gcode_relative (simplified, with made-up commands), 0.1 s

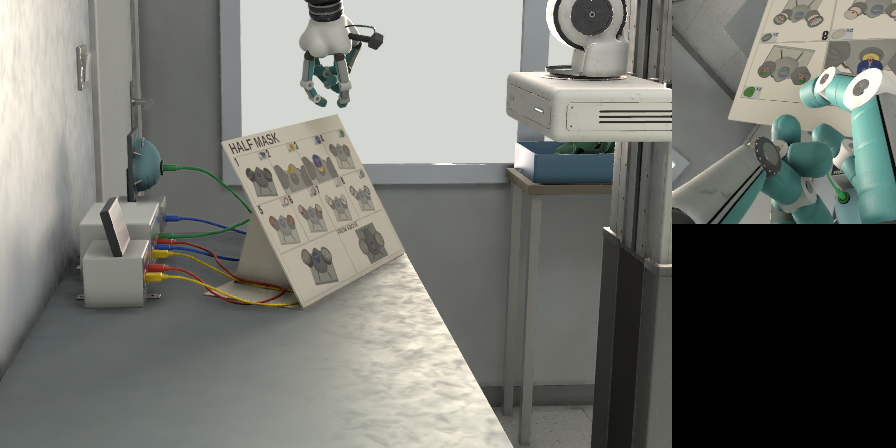R 465 -144 311, -14 -35 -93, 99 -8 -12, 33, tips 0 32 90, 30 -9 146, 18 24 147, 8 -8 129, 18 4 106. Base. Camera 616 1827 515, -8 -97 -22, -100 8 1

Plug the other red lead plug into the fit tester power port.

G91 G1 X-4.9 Y-1.8 Z0.5 A-0.3 B0.2 C0.0 S36.0
